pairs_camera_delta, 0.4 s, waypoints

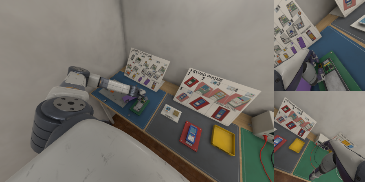R 554 225 168, 0 64 77, 62 -60 50, 96, tips 15 -12 123, 21 106 124, 4 106 125, -13 107 122, -28 104 102. L 41 71 820, -1 65 76, -58 62 -54, 10, tips 17 -29 107, 17 -65 108, 7 -44 73, -10 -41 63, -22 -40 57. Head 39 50. Camera 1540, 0 -64 -77

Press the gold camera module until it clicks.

R: position x=+0 y=+0 z=+0 rotation rx=+0.0 ry=+0.4 rz=+0.5 | L: position x=-1 y=-4 z=-3 grip=-1 thumb thumb_x=+1 thumb_y=-1 thumb_z=+0 index index_x=+0 index_y=+2 index_z=+0 middle middle_x=+0 middle_y=+0 middle_z=+2 ring ring_x=+0 ring_y=+1 ring_z=+3 little little_x=+0 little_y=+0 little_z=+2
